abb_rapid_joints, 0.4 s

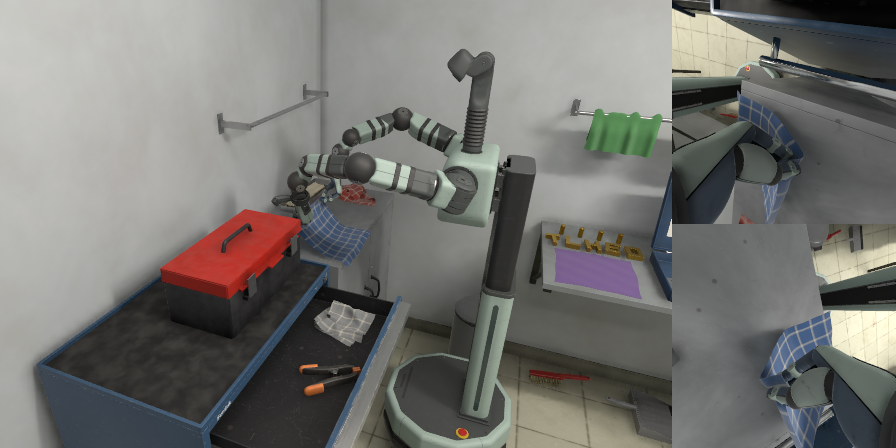R joints 112 16 57 75 48 -30 145, 603 -67 1017, 66 36 -66, -71 1 -71, 0, tips 13 32 105, 18 41 105, 3 38 106, -11 39 102. L joints 111 28 55 70 50 -39 122, 616 167 1021, 61 -49 -62, 71 -2 71, 0, tips 13 -32 105, 18 -42 106, 3 -39 106, -10 -38 103. Torso joints 797. Base. Camera -22 1515 1734, 30 -85 -44, -94 -35 2
T_ROB_R: MoveAbsJ [112.0,15.7,56.8,74.8,48.5,-29.8,144.5], vmax, fine, tool0;
T_ROB_R: g_MoveTo 0.0;
T_ROB_R: Set_thumb [12.8,31.9,105.5];
T_ROB_R: Set_index [17.6,40.9,105.1];
T_ROB_R: Set_middle [3.5,38.3,105.5];
T_ROB_R: Set_ring [-11.0,38.6,102.0];
T_ROB_L: MoveAbsJ [111.2,27.7,54.6,69.7,50.4,-38.8,121.9], vmax, fine, tool0;
T_ROB_L: g_MoveTo 0.0;
T_ROB_L: Set_thumb [12.8,-32.4,105.3];
T_ROB_L: Set_index [17.6,-42.5,105.6];
T_ROB_L: Set_middle [3.5,-39.5,105.9];
T_ROB_L: Set_ring [-10.4,-38.3,102.5];
Set_torso [797.4];
Set_base [0.0,0.0,0.0];

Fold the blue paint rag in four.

T_ROB_R: MoveAbsJ [111.5,18.6,57.8,81.4,48.0,-25.3,146.7], vmax, fine, tool0;
T_ROB_R: Set_thumb [13.8,47.4,100.0];
T_ROB_R: Set_index [16.8,32.6,101.6];
T_ROB_R: Set_middle [3.9,34.1,103.2];
T_ROB_R: Set_ring [-10.9,39.4,102.5];
T_ROB_L: MoveAbsJ [110.6,29.8,55.4,73.5,49.9,-36.0,122.9], vmax, fine, tool0;
T_ROB_L: Set_thumb [13.5,-46.4,100.6];
T_ROB_L: Set_index [16.8,-34.0,102.3];
T_ROB_L: Set_middle [3.3,-34.2,103.7];
T_ROB_L: Set_ring [-10.4,-38.1,102.4];
Set_base [-0.1,0.1,0.0];
